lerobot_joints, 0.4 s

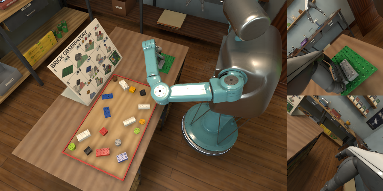R joints 126 98 -74 131 -95 91 -137, 419 -420 204, 0 0 -100, 98 -20 0, 96, tips 15 -12 123, 21 106 124, 4 106 125. L joints 88 22 -68 90 90 -72 -30, 537 -2 40, 0 0 -100, 2 100 0, 39, tips 15 -10 124, 15 -83 125, 6 -44 63. Torso joints 144. Base. Camera 309 808 888, 20 -51 -83, -93 -37 1
{"right_j1.pos": 126.0, "right_j2.pos": 98.2, "right_j3.pos": -74.2, "right_j4.pos": 131.0, "right_j5.pos": -94.7, "right_j6.pos": 91.0, "right_j7.pos": -137.5, "right_grip.pos": 100, "right_thumb_x.pos": 15.0, "right_thumb_y.pos": -12.0, "right_thumb_z.pos": 123.1, "right_index_x.pos": 21.2, "right_index_y.pos": 105.6, "right_index_z.pos": 124.2, "right_middle_x.pos": 4.0, "right_middle_y.pos": 106.3, "right_middle_z.pos": 125.3, "left_j1.pos": 88.3, "left_j2.pos": 22.0, "left_j3.pos": -68.1, "left_j4.pos": 89.6, "left_j5.pos": 90.1, "left_j6.pos": -71.6, "left_j7.pos": -29.9, "left_grip.pos": 40, "left_thumb_x.pos": 15.2, "left_thumb_y.pos": -10.0, "left_thumb_z.pos": 124.4, "left_index_x.pos": 14.5, "left_index_y.pos": -82.7, "left_index_z.pos": 125.4, "left_middle_x.pos": 6.4, "left_middle_y.pos": -44.4, "left_middle_z.pos": 63.0, "t1.pos": 143.9, "forward.pos": 0.0, "left.pos": 0.0, "turn_left.pos": 0.0}

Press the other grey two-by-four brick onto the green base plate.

{"right_j1.pos": 126.0, "right_j2.pos": 98.2, "right_j3.pos": -74.2, "right_j4.pos": 131.0, "right_j5.pos": -94.7, "right_j6.pos": 91.0, "right_j7.pos": -137.5, "right_grip.pos": 100, "right_thumb_x.pos": 15.0, "right_thumb_y.pos": -12.0, "right_thumb_z.pos": 123.1, "right_index_x.pos": 21.2, "right_index_y.pos": 105.6, "right_index_z.pos": 124.3, "right_middle_x.pos": 4.0, "right_middle_y.pos": 106.3, "right_middle_z.pos": 125.3, "left_j1.pos": 87.6, "left_j2.pos": 22.5, "left_j3.pos": -68.1, "left_j4.pos": 90.5, "left_j5.pos": 90.0, "left_j6.pos": -71.3, "left_j7.pos": -30.5, "left_grip.pos": 24, "left_thumb_x.pos": 16.3, "left_thumb_y.pos": -30.0, "left_thumb_z.pos": 122.3, "left_index_x.pos": 16.3, "left_index_y.pos": -63.1, "left_index_z.pos": 123.3, "left_middle_x.pos": 6.4, "left_middle_y.pos": -44.5, "left_middle_z.pos": 63.0, "t1.pos": 143.9, "forward.pos": 0.0, "left.pos": 0.0, "turn_left.pos": 0.0}
